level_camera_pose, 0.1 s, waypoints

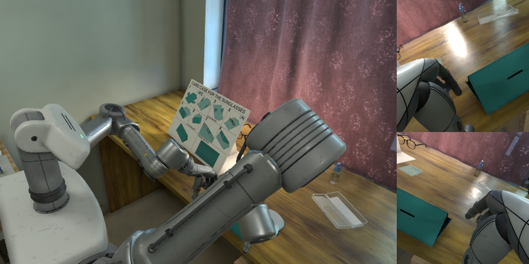R 191 721 627, -10 97 23, 75 -8 65, 74, tips 9 -10 133, 17 112 134, 7 47 80, -11 44 71. L 51 762 831, 14 97 -22, -83 0 -56, 34, tips 14 -16 125, 16 -86 127, 7 -47 80, -11 -44 71. Base. Camera 1565, 1 51 86, 100 -2 0
R548680407490597523575492565074t500500500i500500500m500500500r500500500 L513691458514597478417500444034t500500500i500500500m500500500r500500500 B500500500

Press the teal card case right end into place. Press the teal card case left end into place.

R546687408482597519572500569073t500501500i500499500m500500499r500500498 L513691457514597478417500444034t500499499 B500499500
